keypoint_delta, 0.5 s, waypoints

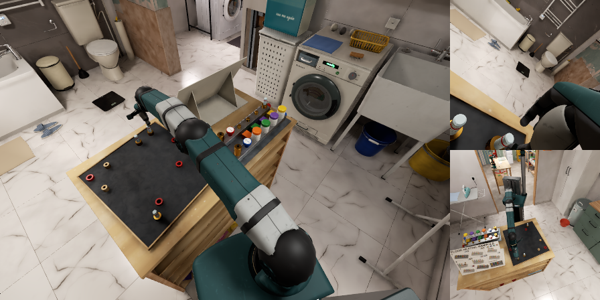R -379 681 710, 0 100 0, -62 0 79, 18, tips 15 24 124, 15 70 125, 6 43 74. Base. Head -18 52. Camera 778, 0 79 62, 100 0 0

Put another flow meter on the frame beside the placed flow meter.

R500536500496501504502501497t500500500i500499500m500500500 B500500500
